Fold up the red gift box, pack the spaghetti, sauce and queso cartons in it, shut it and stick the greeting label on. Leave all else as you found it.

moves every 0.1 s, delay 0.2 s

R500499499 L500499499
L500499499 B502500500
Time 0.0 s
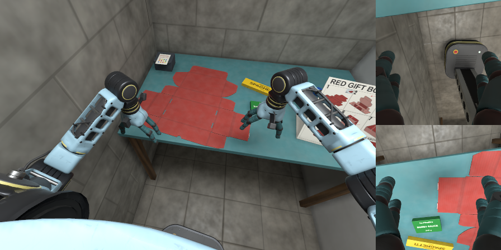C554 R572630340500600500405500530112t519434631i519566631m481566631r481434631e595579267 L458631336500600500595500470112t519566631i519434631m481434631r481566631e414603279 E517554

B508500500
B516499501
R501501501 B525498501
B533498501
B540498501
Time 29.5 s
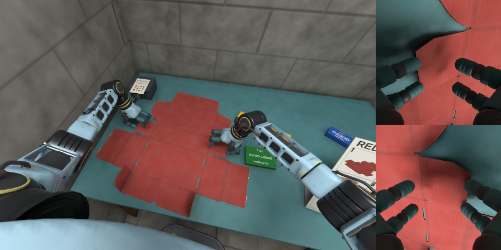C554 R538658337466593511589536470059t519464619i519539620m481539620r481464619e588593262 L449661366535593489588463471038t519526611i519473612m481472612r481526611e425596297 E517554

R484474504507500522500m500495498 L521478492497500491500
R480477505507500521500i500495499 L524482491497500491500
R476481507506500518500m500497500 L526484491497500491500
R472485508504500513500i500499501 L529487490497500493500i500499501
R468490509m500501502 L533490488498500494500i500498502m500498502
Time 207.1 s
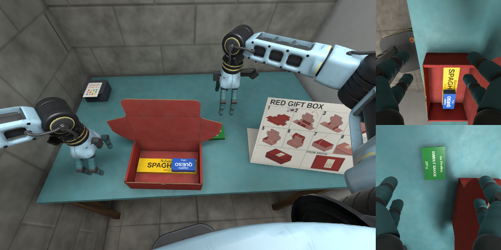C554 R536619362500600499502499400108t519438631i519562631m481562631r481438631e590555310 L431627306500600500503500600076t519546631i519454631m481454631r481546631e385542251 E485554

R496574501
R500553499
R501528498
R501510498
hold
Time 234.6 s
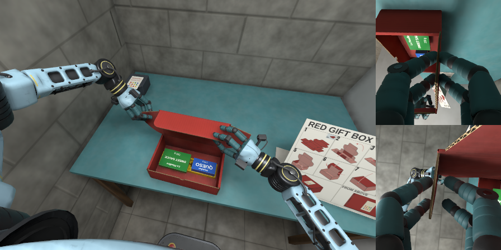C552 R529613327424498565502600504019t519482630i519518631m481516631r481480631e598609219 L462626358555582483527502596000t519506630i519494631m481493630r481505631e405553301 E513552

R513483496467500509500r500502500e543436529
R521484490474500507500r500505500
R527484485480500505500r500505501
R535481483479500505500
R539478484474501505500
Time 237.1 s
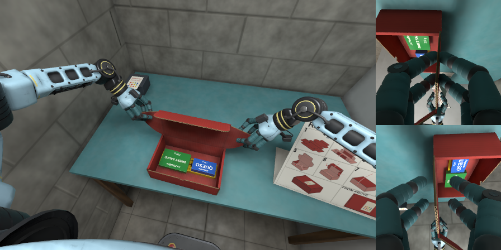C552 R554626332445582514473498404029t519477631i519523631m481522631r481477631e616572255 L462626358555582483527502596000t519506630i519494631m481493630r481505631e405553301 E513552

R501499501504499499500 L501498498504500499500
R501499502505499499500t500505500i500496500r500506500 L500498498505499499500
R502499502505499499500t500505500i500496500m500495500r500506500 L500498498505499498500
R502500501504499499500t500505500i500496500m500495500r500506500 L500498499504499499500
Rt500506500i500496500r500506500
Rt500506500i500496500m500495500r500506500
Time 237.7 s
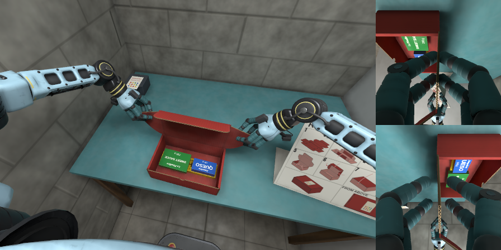C552 R554626333445582517474503404019t519483631i519518631m481517631r481484631e617572254 L462626358556582487526498597000t519506630i519494631m481493630r481505631e403553299 E513552

R500499499t500506500i500496500m500495500r500506500
Rt500506500i500496500m500495500r500506500
R500499498500501500500t500505500i500496501m500498500r500505500 L500498498501499500500
R499500495500507500500i500496501m500501500 L499499495501493500500
R498500491500514501500t500500499i500495500r500501499 L498499491500486499500
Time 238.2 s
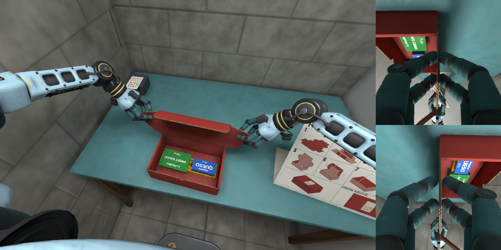C552 R554626334446582518475505403004t519493631i519513631m481511631r481493631e617572254 L462626358556582489526496597000t519506630i519494631m481493630r481505631e402553299 E513552

R495500487501522501500t500506497i500493496m500490496r500509496 L498499486500478499500
R493501484501528501500t500515492i500480489m500477489r500522487 L498500482500472499500
R490501482501533502500t500523486i500470480m500468480r500532478 L500500480500467499500
R488500482500536502500t500524485i500469478m500466477r500533475 L502500478500463498500
R485500482500538503500t500523486i500469479r500532476 L505500478500461497500
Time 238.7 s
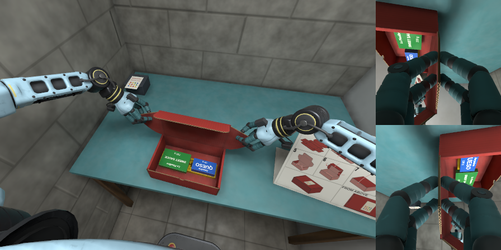C552 R553626331451582530454505411000t519495631i519509631m481510631r481496631e620571249 L462627355558582501505496600000t519507630i519494631m481493630r481505631e395552292 E513552

R483500485500539502500m500467478 L508500478499461497500
R481500487501539502500 L511500479499461497500
R480500490501540502500e483523515 L513500481499461497500e494506489
R479499493501540503500 L515500483499461497500
R478499495501539502500 L517500485500461498500
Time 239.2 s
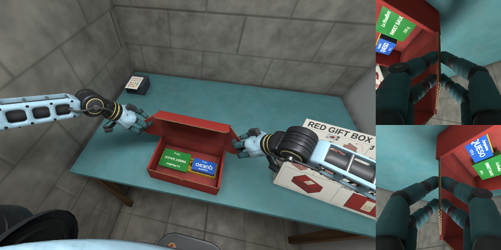C552 R547627325474580553412504452000t519496630i519508630m481509631r481496631e619577247 L463627347549581534447496585000t519507631i519494631m481493630r481505631e386552279 E513552

R478499497501538502500 L518500487500462498500
R479499499501536501500 L518499490501464498500
R483499500501527501500 L514499493501473498500
R489499500501517500500 L510499496501482499500
R494499499501508500500
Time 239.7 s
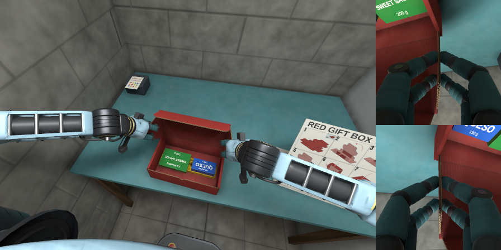C552 R541627323501580561400501500000t519496630i519508630m481508630r481496631e608586256 L469627342529580552413499550000t519507631i519494631m481493630r481506631e388554284 E513552

L503499499501497500500
hold
hold
hold
hold
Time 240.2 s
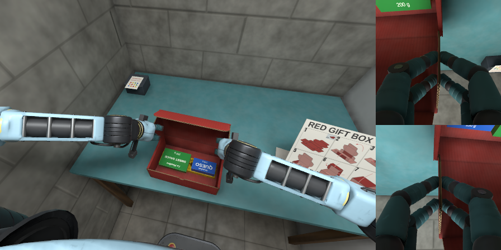C552 R538627323510579560401500516000t519496630i519508630m481508630r481496631e602590259 L471627341521579557406500535000t519507631i519494631m481493630r481506631e392555287 E513552

R506500498500487499500t500511494i500483491m500483491r500519490 L495500502500512501500t500489494i500519489m500517490r500482490
R512500498499475498500t500499500i500499500m500501500r500501500e530481483 L489500505500524502500t500501500i500501500m500501500r500501500
R518499499499466498500t500498500i500502500m500502500r500498500e541472475 L484500508501534502500t500502500i500498500m500498500r500502500
R520499501500463498500t500496500i500504500m500504500r500496499e540469473 L483500510501537502500t500504500i500496500m500496500r500503500
R520499504500463499500t500489500i500510500m500510500r500488499 L485499513501536501500t500510500i500488499m500489500r500510499
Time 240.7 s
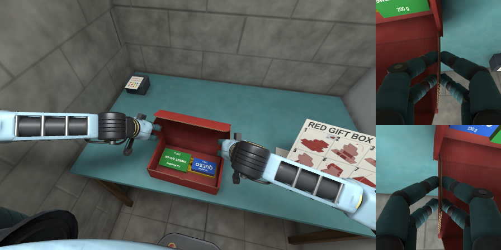C552 R540627323501579561400501500000t519495631i519510631m481509631r481494632e606588257 L469627342529580552413499550000t519509631i519493632m481492630r481508632e389555285 E513552

R520496504500465499500t500474499i500522500m500522500r500474498 L485496514501534501500t500524499i500476499m500477500r500524498
R521484495500473499500t500473499r500477499 L481483507502527500500t500521500i500478500m500479501r500523499
R522472485501479500500t500485500i500512500r500485500 L475471498502521499500t500512500r500515500
R523474483503480503500i500505500 L474473495501520496500i500494500
R522486487504477505500t500501501m500502500 L476485498501523493500r500501500
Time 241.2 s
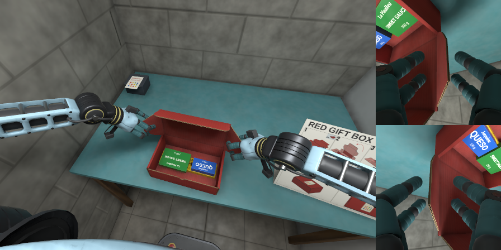C552 R548624323475580555411503454046t519468630i519530631m481529631r481471631e620575246 L462624346549580535445497584044t519531631i519471631m481472631r481530631e385552277 E513552

R522501496506474507500 L481500506501527491500
R522510504506473509500 L485510513502528489500
R522514508507473509500 L488514517503528488500
R522515508507474509500 L488515516503527488500
R520515507508474509500 L488513514503527488500
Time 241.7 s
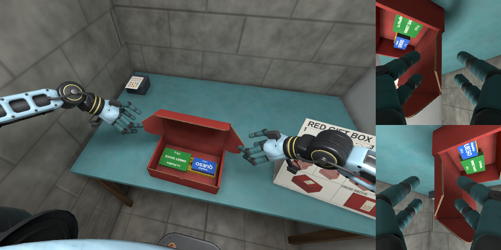C552 R556621321451573547432501427049t519467631i519532631m481532631r481467631e627567234 L454621348566574516477500597048t519532631i519468631m481468631r481532631e384553275 E513552

R518514507508473509500 L490513514503527488500
R513513514508474509500 L497513518503526489500
R506511523508476509500 L508512523503524490500
R493507534506483507500 L524508527502516493500e553518545
R483503539 L535503527e547514535
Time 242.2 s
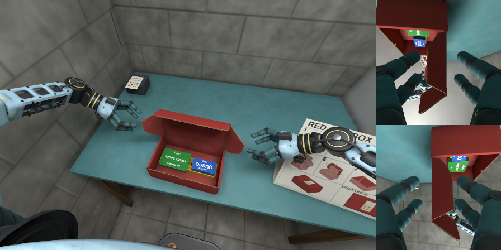C552 R563628326426560528467503406049t519467631i519532631m481532631r481467631e624574239 L450628355579560487519497598048t519532631i519468631m481468631r481532631e398560295 E513552

R483499530 L530499519
L517498508
R496498503
L501498498
hold
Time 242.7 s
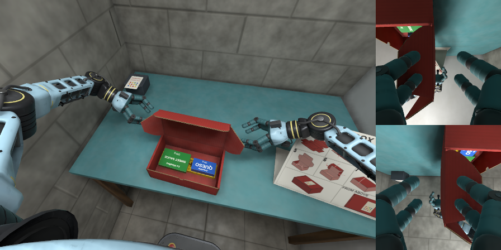C552 R558628336421557523475505403049t519467631i519532631m481532631r481467631e617578249 L460629362580557481526495597048t519532631i519468631m481468631r481532631e410563303 E513552

hold
hold
hold
R500499499
hold
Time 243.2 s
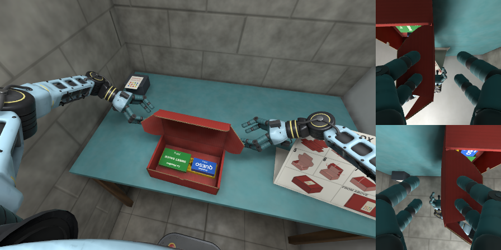C552 R558628336421557524474505403049t519467631i519532631m481532631r481467631e617578250 L460629362580557482525495597048t519532631i519468631m481468631r481532631e410563303 E513552

hold
hold
R495500495 L504499493500501500500
R490500490 L507500487
R485500487 L510500482
R483500486500501500500 L510500480
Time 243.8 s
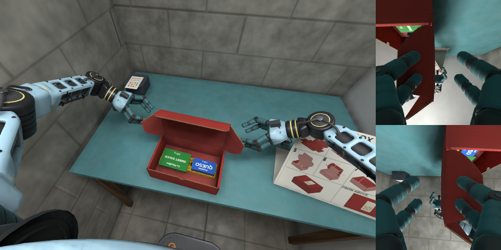C552 R558628336421557524474505404049t519467631i519532631m481532631r481467631e617578250 L460628362580557482525495597048t519532631i519468631m481468631r481532631e410563303 E513552

R482500488 L512500481
R481500490 L513500482
R480500493 L515499484
R480500495 L516499485
R479500497m500502501 L517499487
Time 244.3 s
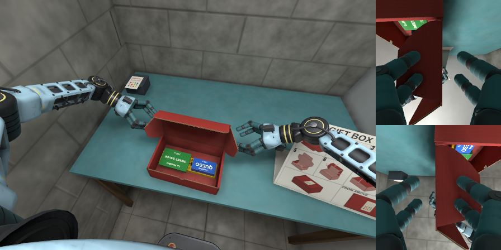C552 R551629332422557525473505404049t519467631i519532631m481531631r481467631e618578247 L465629355580557482526495596048t519532631i519468631m481468631r481532631e404561300 E513552

R479500500 L519499489m500498500
R478499502 L520499491
R479499503e493499513 L521499492
R479499504m500502500e492499514 L521499493m500498500
R480499505m500502500 L521499493m500498500
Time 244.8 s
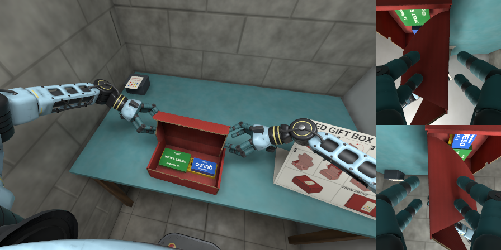C552 R542629331422557524474505404049t519467631i519532631m481532631r481467631e616579250 L472629350580557481526495596048t519532631i519468631m481468631r481532631e402560298 E513552

R480500506 L521500494
R481499506 L520500495
R487499504 L514499496
Rm500499500 Lm500501500
L503499498
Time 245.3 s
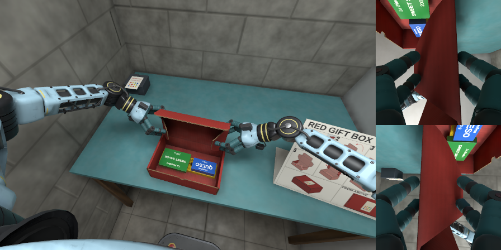C552 R534629334421557524474505404049t519467631i519532631m481534631r481467631e613580255 L480629348580557481526495596048t519532631i519468631m481466631r481532631e404560300 E513552

Rm500498500
Lm500502500
R500500499 Lr500500501
Rt500505500i500495500m500500499r500505500 Lt500495500i500505500m500500501
R500500500 L501499500m500499500
R500500501t500505500i500495500r500505500 L502499501t500501500i500505500
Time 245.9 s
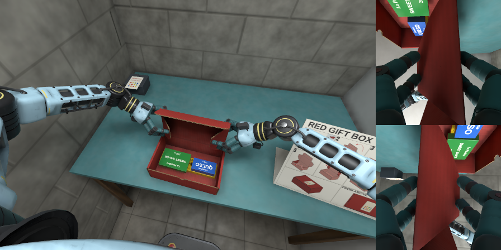C552 R532629334422557525473505404048t519468631i519532631m481534631r481467631e612580256 L482629348580557481526495596048t519532631i519468631m481467631r481533631e405560300 E513552

R500499502t500505500i500495500r500499500 L502499502t500502500i500505500
R500499502t499500500i500495500m500500501 L502499502i500505500r500500499
R500499502t500499500i500495500 L502499502i500505500
R500499502i500495500 Li500505500
R500499503i500495500 L502500502i500505500
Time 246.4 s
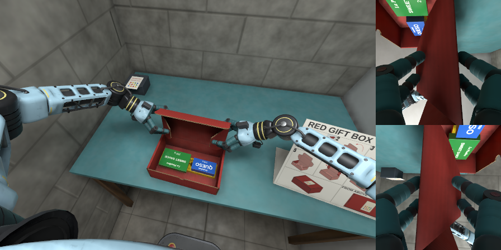C552 R532629335422557524474505404036t518473631i519525631m481536631r481469631e612580256 L482629349580557481526495596040t519532631i519476631m481465631r481533631e405560301 E513552

Ri500495500 L502500502i500505500
R501500503i500495500 L502500502i500505500
Ri500495500 L502499502i500505500
R500500502i500495500 L502499502i500505500
R500499502t500506499i500493498m500492499r500508499 L502499502t500499500i500502499m500502500r500499500
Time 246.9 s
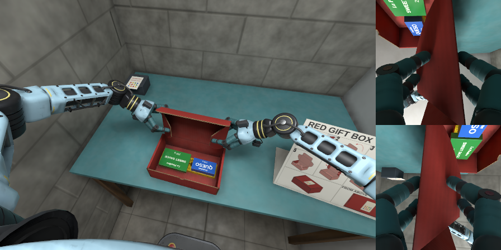C552 R532629337422557524474505404030t519472631i519518631m481536631r481469631e611580257 L483629350580557481526495596033t519532631i519483631m481465631r481533631e406560301 E513552

R500499503t500507498i500492496m500491498r500510498 L502499502t500494499i500508497m500509499r500491499
Rt500507498i500491496m500490498r500512497 L502499502m500509499
R500499502t500507498i500489496m500492498r500512497 L502499502t500494499i500509497m500509499r500491499
Rt500507499i500489497m500492499r500511498 Lt500495499i500509497m500507499r500492499
R501499500t500507499i500488496m500492499r500511498 Lt500496500i500509498m500506500r500493499
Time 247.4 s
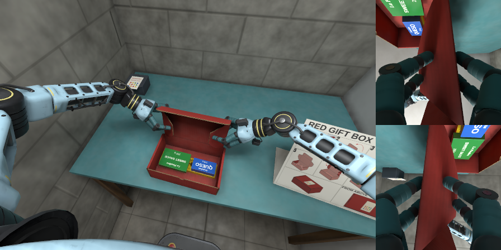C552 R532629338422557524473505404020t519477630i519513630m481527630r481474630e610580258 L484629351580557481526495596024t519526630i519487630m481471630r481528630e407561302 E513552

Rt500507499i500487496m500492499r500512498 Lt500497500i500509498m500505500r500494499
Rt500508498i500486495m500491498r500512497 Lt500496500i500511497m500506499r500492499
Rt500509498i500485494m500491498r500513496 Lt500494499i500513496m500507498r500490498
Rt500509498i500485494m500492498r500514496 Lt500493499i500514495m500508498r500489498
Rt500509498i500485493m500492498r500513496 Lt500493498i500515494m500508498r500489497
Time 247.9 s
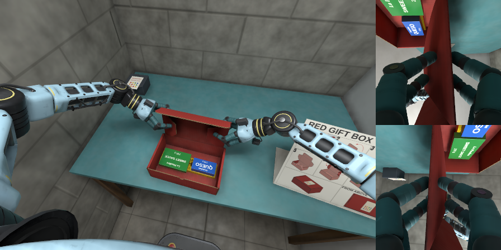C552 R532629339422557525473505404003t519485629i519505629m481514628r481484629e610580258 L484629352580557481526495596011t519520630i519492630m481481629r481520630e408561302 E513552

Rt500509497i500482491m500493497r500513495 Lt500493498i500515493m500508498r500488496
Ri500480489 Lt500492498i500516493m500508498r500488496
Rt500509496i500478487m500494497r500513494 Lt500492498i500515493m500507498r500488496
Rt500507497i500483491m500496498r500510496 L499499499501501500500t500494499i500512495m500504499r500491497
R501499498t500502499i500494498m500499500r500503499 L499499498t500499499i500504498m500499500r500498499
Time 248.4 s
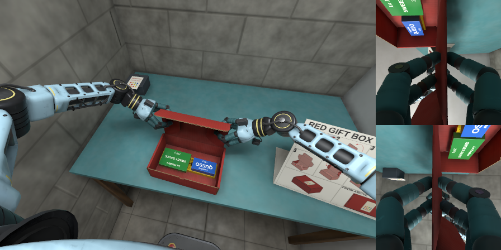C552 R532629338422557524473505404001t519488629i519505630m481509626r481487629e610580258 L484629352580557481526496597001t519515629i519497630m481491627r481514629e408561302 E513552

Rt500499500i500501500m500501500r500499500 L499499497t500502500i500499499m500495501r500502500
R501499497t500497500i500503500m500503500r500497500 L498499497t500504500i500497499m500493501r500504500
R501499496t500495500i500505500m500505500r500495500 L498499497t500505500i500495499m500492501r500505500
R501499495t500481501i500526500m500522503r500481501 L498499497t500517501i500473500m500481503r500516501
Rt500479501i500529500m500526504r500478501 L498499496t500519500i500469499m500478503r500518500
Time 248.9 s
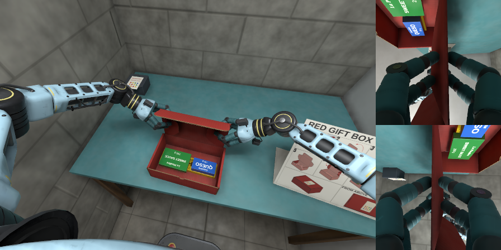C552 R533629338422557525473505404007t519485629i519508630m481511627r481484629e610580258 L483629351580557481527495596009t519518630i519493630m481487627r481519630e408561302 E513552

R501500496t500487501i500520500m500527503r500479500 Lt500512501i500477500m500478502r500518500
R501500496t500497501i500507500m500520501r500494501 L498499497t500501500i500492500m500483501r500507500
R501500496t500502500m500513499r500502500 L498500497t500497501i500500501m500488501r500499501
R501499496m500507499r500506500 Lm500494501r500495501
Rm500501500r500504500 Lm500498500
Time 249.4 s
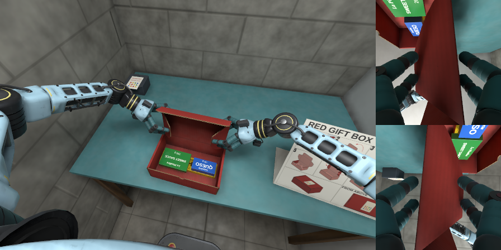C552 R533629337422557525473505404050t519466631i519533631m481543631r481463631e611580257 L482629351580557481527495596052t519534631i519466630m481460631r481537631e407560301 E513552

Rm500497501 L500499498m500502500
Rm500494501 Lm500504500r500499500
Rm500493501 Lm500506500
Rm500492501 Lm500507500
Rm500491500 Lm500508500
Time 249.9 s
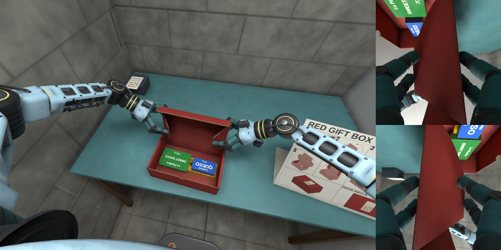C552 R533629336422557525473505404048t519468631i519533631m481544631r481467631e612580257 L482629350580557481527495596049t519532631i519467631m481458631r481533631e406560301 E513552

Rm500491500 Lm500507500
Rm500492500 Lm500506500r500498499
Rm500494500 Lm500506500
Rm500495500
hold
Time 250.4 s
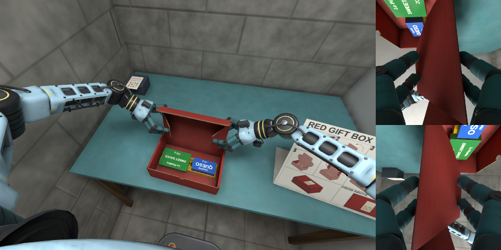C552 R533629336422557525473505404048t519468631i519533631m481535631r481467631e612580257 L482629350580557481527495596049t519532631i519467631m481465631r481534631e406560301 E513552

Lr500497500
hold
Rt500505500i500495500r500505500 Lt500495500i500505500r500499500
R501500500m500499499 L500499500m500501500r500501500
Ri500495500m500500499r500501500 L501499501t500495500i500505500m500500499
R501500501t500504500i500495500r500499500 Lt500501500i500505500
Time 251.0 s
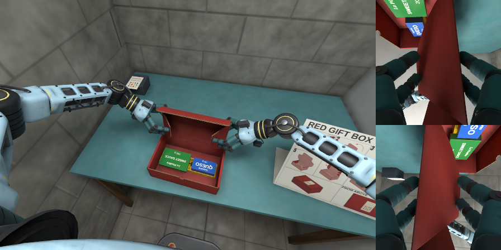C552 R533629336422557525473505404047t519469631i519532631m481533631r481468631e612580257 L482629350580557481527495596047t519531631i519468631m481467631r481533631e406560301 E513552

Rt500504500i500495500r500498500 L502499501i500505500
R501499501500501500500t500504500i500495500 L502499502i500505500
R500499501t500499500i500495500 L502499502500501499500i500505500m500500501
R498499502501501503500i500495500m500500501 L504500501499501497500i500505500
R495499502502500506500i500495500 L506500500498500494500i500505500
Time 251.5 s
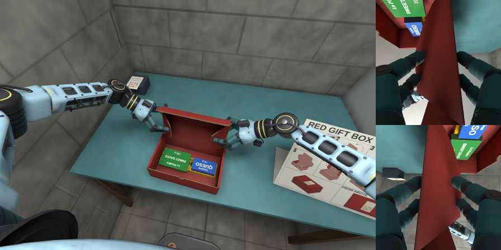C552 R534629337422557525473505404032t519475631i519524631m481534631r481469631e611580257 L483629351580557481527495596038t519530631i519476631m481466631r481534631e407561302 E513552

R493500503503500509500i500495500 L508500498498500492500i500505500
R492500503503499510500i500495500 L509500498498500490500i500505500
R492500503503500510500t500505499i500493498m500492499r500508499 L509499498498500490500t500494499i500507498m500508499r500492499
R492500503503500510500t500506499i500493498m500491499r500509499 L509500498497501490500t500493499i500507498m500509499r500491499
R492500503503500510500t500506499i500493497m500491498r500510498 L510500498497500490500t500493499i500507498m500509498r500490499
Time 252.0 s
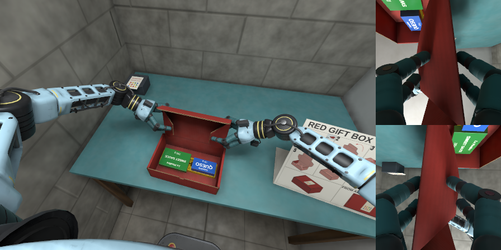C552 R532629339417550526473505404028t519473631i519517631m481535632r481468631e609583257 L485629352584550479527495596032t519530631i519482631m481466632r481534631e409564303 E513552

R492500503503500510500t500506499i500492497m500491498r500509498 L510500498497500490500t500494499i500507498m500508498r500492499
R492500503504499510500t500507499i500491497m500491498r500509498 L510499498498500490500t500495499i500507498m500507499r500492499
R493500503503500509500t500507498i500491497m500492498r500509498 L508500498498500491500t500494499i500508498m500507499r500492499
R494499501t500507498i500491497m500492498r500509498 L506500498499500493500t500494499i500509498m500507499r500492499
R496499500501500503500t500507498i500491497m500492498r500509498 L503499498499500496500t500494499i500510497m500508498r500491498
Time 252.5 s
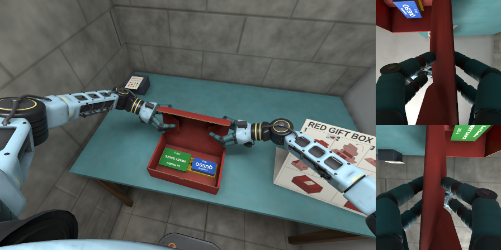C552 R528629340411537527473505404012t519481630i519509628m481522629r481478629e605589256 L489629351590537476527495596014t519521630i519490629m481477630r481523630e413569303 E513552

R498499499t500507498i500490497m500493498r500509498 L501499498t500494499i500510497m500508498r500490498
Rt500507498i500488496m500494498r500510497 Lt500494498i500512495m500508498r500490497
Rt500507498i500486495m500495499 L502499499t500494498i500514494m500506498r500490497
Rt500508498i500485494m500495499r500510497 Lt500493498i500516493m500505498r500490496
Rt500509497i500484492m500496499r500511496 Li500517492m500504499r500489496
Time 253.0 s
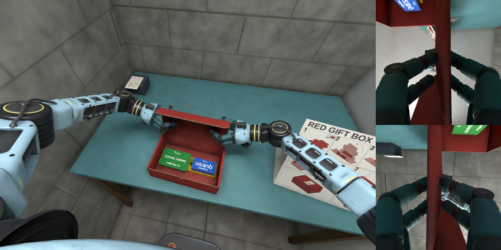C552 R527629341409531528473505404005t519486629i519507628m481511626r481484629e603592256 L490629351592531476527495596006t519515629i519493629m481489627r481516629e414572303 E513552

Rt500510496i500483491m500496498r500512495 Lt500492497i500518491m500504498r500488495
Ri500482491m500495498r500513495 Lt500491497i500519490m500505498r500487495
Rm500494497r500514494 Lt500491496r500486494
Rt500505498i500491496m500497499r500507498 Lt500496499i500510496m500502499r500493498
Rt500499500i500501500m500501500r500499500 Lt500501500i500499500m500499500r500501500
Rt500497500i500502500m500503500r500497500 Lt500503500i500498500m500497500r500503500
Rt500496500i500504500m500505500r500496500 Lt500504500i500496500m500495501r500504500
Rt500487501i500519501m500514503r500487501 Lt500513501i500481501m500486503r500513501
Rt500482501i500526501m500518504r500481501 Lt500515502i500473501m500482504r500519501
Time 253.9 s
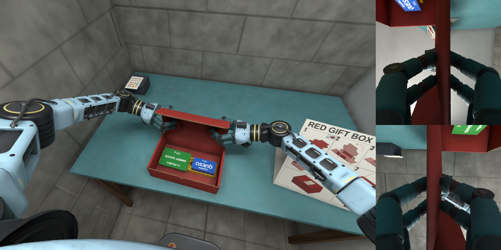C552 R527629341409531528473505404008t519484629i519509629m481509626r481483629e603592256 L490629351592531476527495596008t519516629i519491629m481491626r481518630e415572303 E513552

Rt500488501i500527500m500517504r500481501 Lt500511501i500473500m500483503
Rt500495501i500511501m500514503r500490501 Li500488500m500486502r500507500
Ri500502501m500511502r500501501 Lt500502500i500499500m500489501r500499500
Ri500497501m500508501 Lm500492501
hold
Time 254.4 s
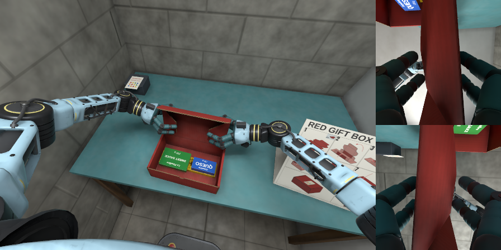C552 R527629341409531527473505404051t519468631i519536630m481532631r481463631e603592256 L490628351592531476527495596051t519531631i519464631m481468631r481535631e415572303 E513552

Ri500498500m500499500r500502500 Li500503500m500501500
R502499498500500498500i500498500m500496500 L498499499501500502500m500504500e501495503
R504499497499501495500i500497500 L496499499502500505500i500503500
R506499496498501493500 L493499500502499508500r500499501
R507499496497500491500m500498499 L491499499503499510500i500503501
